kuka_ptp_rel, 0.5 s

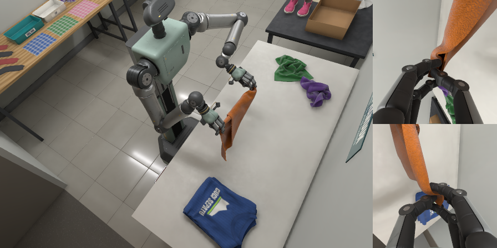R joints 11 10 -15 137 2 -111 18, 519 -190 1117, 59 -4 -80, 80 -3 59, 1, tips 0 -4 142, 23 -3 143, 0 15 148, -23 -10 141. L joints 61 56 -78 140 -53 -80 137, 529 178 1106, 88 -1 -47, -47 -1 -88, 0, tips 0 0 142, 23 3 142, 0 -17 151, -23 10 140. Torso joints 848. Base. Camera 873 -750 2266, -39 37 -84, 82 56 -14

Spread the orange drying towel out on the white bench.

R: PTP_REL {A1 6.14, A2 -2.35, A3 0.62, A4 -10.07, A5 0.20, A6 3.55, A7 -2.00}
R: GRIP(0.0)
L: PTP_REL {A1 -4.27, A2 -3.42, A3 9.42, A4 -7.17, A5 -5.15, A6 4.60, A7 -1.62}
